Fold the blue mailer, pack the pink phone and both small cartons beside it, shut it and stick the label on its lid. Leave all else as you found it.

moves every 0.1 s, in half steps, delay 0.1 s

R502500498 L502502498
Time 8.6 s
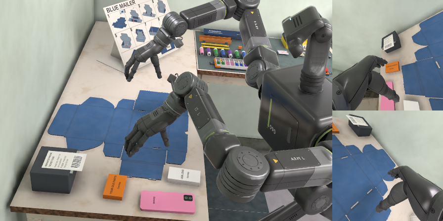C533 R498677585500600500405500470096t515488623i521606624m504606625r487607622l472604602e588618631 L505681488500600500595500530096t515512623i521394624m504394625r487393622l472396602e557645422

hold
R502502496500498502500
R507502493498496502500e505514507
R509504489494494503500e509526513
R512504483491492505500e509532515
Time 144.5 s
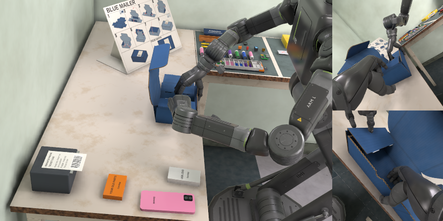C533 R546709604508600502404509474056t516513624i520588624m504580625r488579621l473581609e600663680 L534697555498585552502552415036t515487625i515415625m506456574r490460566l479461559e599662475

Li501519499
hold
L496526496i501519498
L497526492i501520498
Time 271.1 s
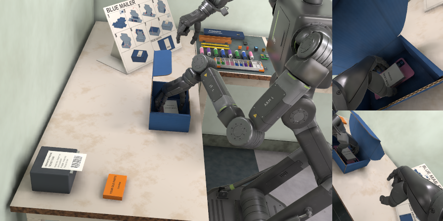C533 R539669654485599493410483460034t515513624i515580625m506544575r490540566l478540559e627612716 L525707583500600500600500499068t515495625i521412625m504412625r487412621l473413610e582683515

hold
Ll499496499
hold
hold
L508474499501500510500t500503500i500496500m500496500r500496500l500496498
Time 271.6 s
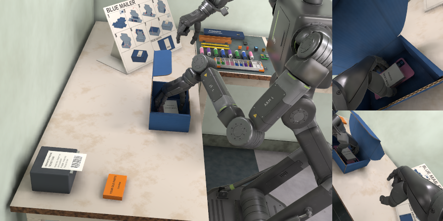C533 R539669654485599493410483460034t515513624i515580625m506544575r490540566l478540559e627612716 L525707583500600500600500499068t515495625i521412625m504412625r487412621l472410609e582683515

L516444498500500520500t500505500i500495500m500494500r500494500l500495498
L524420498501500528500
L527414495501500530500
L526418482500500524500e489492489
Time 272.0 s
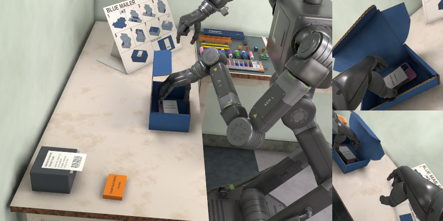C533 R539669654485599493410483460034t515513624i515580625m506544575r490540566l478540559e627612716 L528694583484599500599516499077t515499625i521407625m504407625r487407621l473407608e583683514

L524436464499500514500e488490477
L519462434500498500500e501492454
L513486407501496488500e515496433
L511498391500496480500e524494420
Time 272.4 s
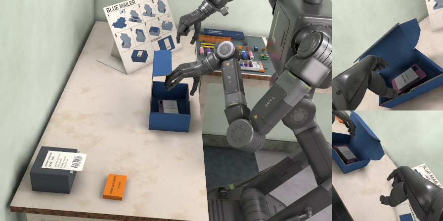C533 R539669654485599493410483460034t515513624i515580625m506544575r490540566l478540559e627612716 L532682573477597500597523500078t515500625i521407625m504406625r487406621l473406608e581682509

L511504389500498478500e528488416
L513504391500498478500
L511504391500498478500
L511502391500496478500
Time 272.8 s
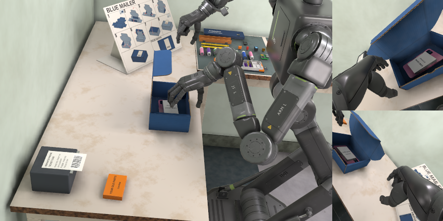C533 R539669654485599493410483460034t515513624i515580625m506544575r490540566l478540559e627612716 L536682550493600500600507502078t515500625i521407625m504406625r487406621l473406608e588680491

L507504388498496478500
L495506391498496480500
L478506393500494480500
L453508403502494482500
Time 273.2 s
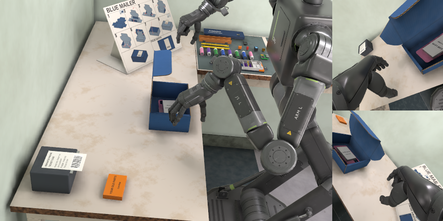C533 R539669654485599493410483460034t515513624i515580625m506544575r490540566l478540559e627612716 L537682526508600500600492505078t515500625i521407625m504406625r487406621l473406608e597674474

L428510418502494484500
L410510439499492488500
L398510456499492492500
L393510469500492496500
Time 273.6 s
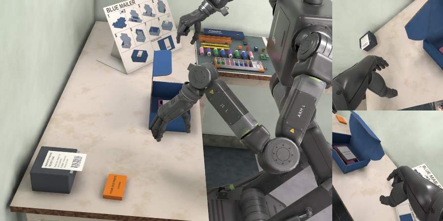C533 R539669654485599493410483460034t515513624i515580625m506544575r490540566l478540559e627612716 L521684510520598502598480510078t515500625i521407625m504406625r487406621l473406608e594668469

L392512473500492498500
L393512469
L397512462
L411512447499504510500
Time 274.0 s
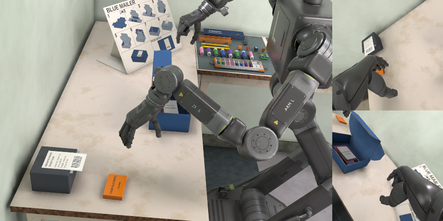C533 R539669654485599493410483460034t515513624i515580625m506544575r490540566l478540559e627612716 L498686503522597504596478514078t515500625i521407625m504406625r487406621l473406608e580664475

L427512430498512516500
L454510417498520522500
L478510415497526526500
L493508425497524526500
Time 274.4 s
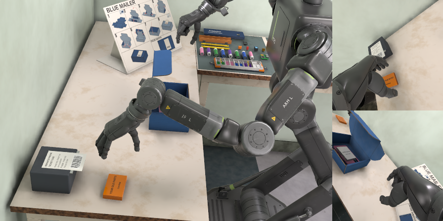C533 R538669654485599493410483460034t515513624i515580625m506544575r490540566l478540559e627612716 L485687488511599501599488503078t515500625i521407625m504406625r487406621l473406607e576659475

L498506443498518520500
L499504470499510512500
L499504490
hold
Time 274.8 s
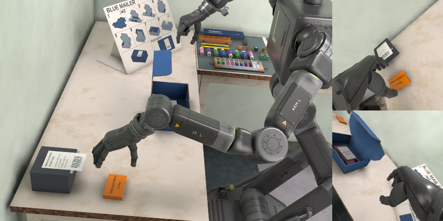C533 R539669654485599493410483460034t515513624i515580625m506544575r490540566l478540559e627612716 L484688477499600500600501492078t515500625i521407625m504406625r487406621l473406607e583659469

hold
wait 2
L500504502
L502504504
hold
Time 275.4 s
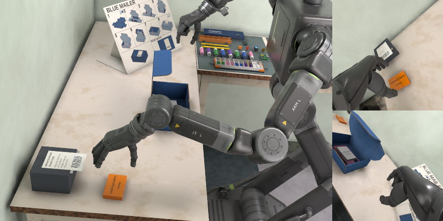C533 R539669654485599493410483460034t515513624i515580625m506544575r490540566l478540559e627612716 L484689478499600500600501492078t515500625i521407625m504406625r487406621l473406607e583659469

hold
hold
L500524500500502498500
L500548500
L500568500500502500500
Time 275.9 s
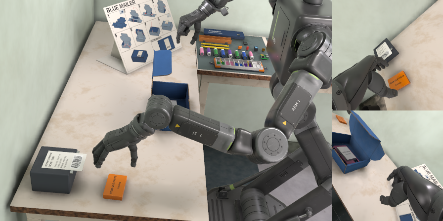C533 R539669654485599493410483460034t515513624i515580625m506544575r490540566l478540559e627612716 L484690478500600500600500492078t515500625i521407625m504406625r487406621l473406607e583660469

L500568498500502502500
L500560500
L500548500500502500500
L500538500
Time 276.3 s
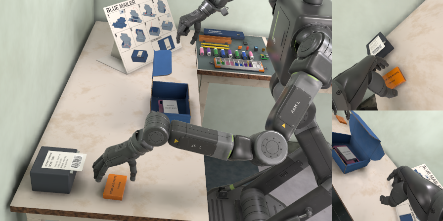C533 R539669654485599493410483460034t515513624i515580625m506544575r490540566l478540559e627612716 L484704478500600500600500490078t515500625i521407625m504406625r487406621l473406607e585664471

L500532500
L500520500
hold
hold
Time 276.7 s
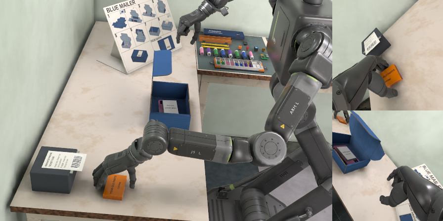C533 R539669654485599493410483460034t515513624i515580625m506544575r490540566l478540559e627612716 L484710478500600500599500489078t515500625i521407625m504406625r487406621l473406607e585665473

hold
hold
hold
L500500498
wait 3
Lt500496500i500506500m500505500r500506500l500505502
hold
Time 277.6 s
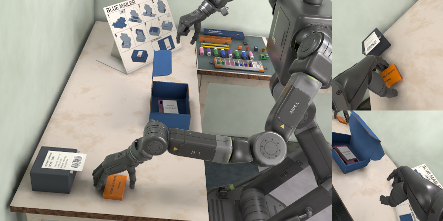C533 R539669654485599493410483460034t515513624i515580625m506544575r490540566l478540559e627612716 L484710478500600500599500489078t515500625i521407625m504406625r487406621l473406607e585665473

Lt500496500i500506500m500505500r500506500l500505501
Lt500496500i500506500m500505500r500506500l500504500
Lt500496500i500506500m500505500r500505500l500504500
Lt500496500i500506500m500505500r500505500l500505500
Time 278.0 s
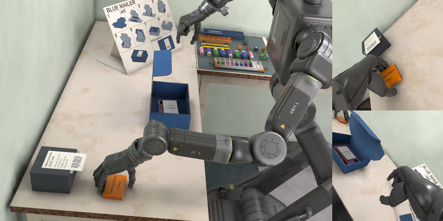C533 R539669654485599493410483460034t515513624i515580625m506544575r490540566l478540559e627612716 L484710478500600500599500489067t515495625i521415625m504412625r487414621l473413609e585665473

Lt500496500i500505500m500505500r500505500l500505500
Lt500496500i500505500m500505500r500505500l500504500
Lt500496500i500505500m500505500r500505500l500504500
Lt500501500i500500501m500505500r500505500l500504500
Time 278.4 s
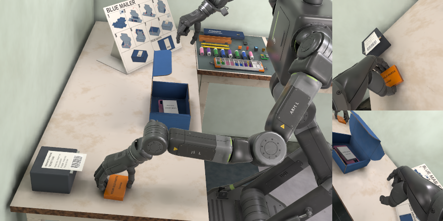C533 R539669654485599493410483460034t515513624i515580625m506544575r490540566l478540559e627612716 L484710478500600500599500489056t515491625i521421625m504419625r487420621l473419609e585665473

Li500499500m500505500r500505500l500504500
Lm500505500r501500500l500504500
Lm500501500l500505500
Lt500494500i500504500m500499500r501500500l500502500
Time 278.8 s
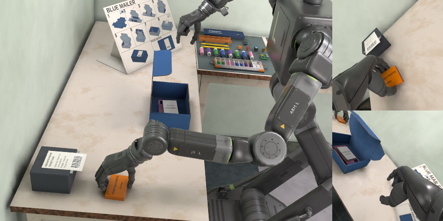C533 R539669654485599493410483460034t515513624i515580625m506544575r490540566l478540559e627612716 L484710478500600500599500489055t515493624i521421625m504424625r487424621l473424609e585665473

Lt500489500i500506500m500500499r500501500
Lt500488499i500506499m500502499
Lt500489499i500506499m500505499
Li500507499r500502500l500501500
